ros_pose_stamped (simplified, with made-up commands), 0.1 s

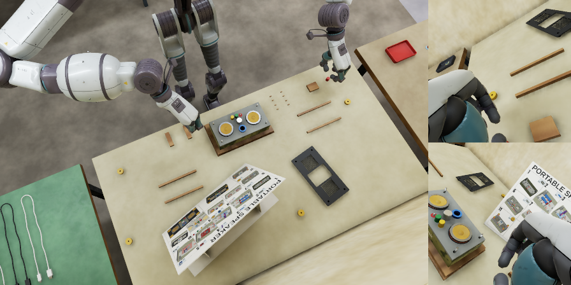R 443 -190 162, 0 -1 -100, 91 40 -1, 2, tips 24 42 133, 27 74 135, 9 55 93. L 448 440 61, 0 0 -100, -98 -19 0, 8, tips 24 -38 133, 26 -78 136, 8 -55 93. Base. Camera 861 -262 1185, -29 12 -95, 41 91 -1
right_pose: {position: {x: 0.4431, y: -0.1904, z: 0.1616}, orientation: {x: 0.546, y: 0.838, z: -0.005, w: 0.003}}
right_gripper: {position: 0.0023}
right_thumb: {thumb_x: 0.0243, thumb_y: 0.0418, thumb_z: 0.1330}
right_index: {index_x: 0.0271, index_y: 0.0744, index_z: 0.1353}
right_middle: {middle_x: 0.0087, middle_y: 0.0546, middle_z: 0.0930}
left_pose: {position: {x: 0.4479, y: 0.4403, z: 0.0614}, orientation: {x: 0.770, y: -0.638, z: 0.003, w: 0.000}}
left_gripper: {position: 0.0082}
left_thumb: {thumb_x: 0.0239, thumb_y: -0.0378, thumb_z: 0.1334}
left_index: {index_x: 0.0263, index_y: -0.0782, index_z: 0.1357}
left_middle: {middle_x: 0.0085, middle_y: -0.0545, middle_z: 0.0932}
base: {forward: 0.0000, left: 0.0000, turn_left: 0.000}

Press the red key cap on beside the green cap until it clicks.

right_pose: {position: {x: 0.4400, y: -0.2190, z: 0.1774}, orientation: {x: 0.496, y: 0.869, z: -0.001, w: -0.002}}
right_thumb: {thumb_x: 0.0244, thumb_y: 0.0419, thumb_z: 0.1330}
right_index: {index_x: 0.0271, index_y: 0.0745, index_z: 0.1354}
right_middle: {middle_x: 0.0080, middle_y: 0.0547, middle_z: 0.0923}
left_pose: {position: {x: 0.4479, y: 0.4578, z: 0.0494}, orientation: {x: 0.787, y: -0.617, z: -0.002, w: -0.001}}
left_gripper: {position: 0.0081}
left_thumb: {thumb_x: 0.0240, thumb_y: -0.0376, thumb_z: 0.1338}
left_index: {index_x: 0.0263, index_y: -0.0783, index_z: 0.1356}
left_middle: {middle_x: 0.0085, middle_y: -0.0539, middle_z: 0.0927}
base: {forward: 0.0000, left: -0.0001, turn_left: 0.000}
